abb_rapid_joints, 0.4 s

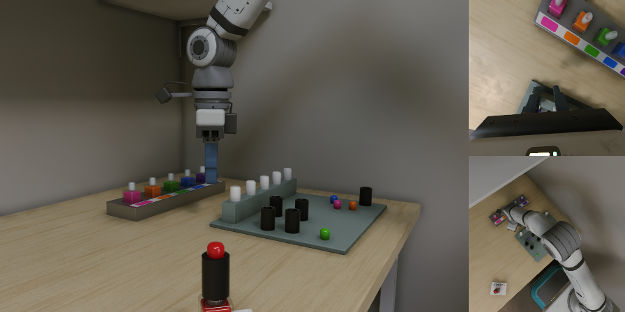R joints 2 45 94 0 40 -33, 640 -20 85, 0 0 -100, 51 -86 0, 26. Torso joints 520. Camera 239 583 225, 50 -85 -14, -86 -51 1
MoveAbsJ [2.0,45.2,94.3,0.1,40.4,-33.0], vmax, fine, tool0;
g_MoveTo 25.9;
Set_torso [519.9];

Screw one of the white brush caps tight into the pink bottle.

MoveAbsJ [2.0,39.9,104.9,0.3,35.2,-44.4], vmax, fine, tool0;
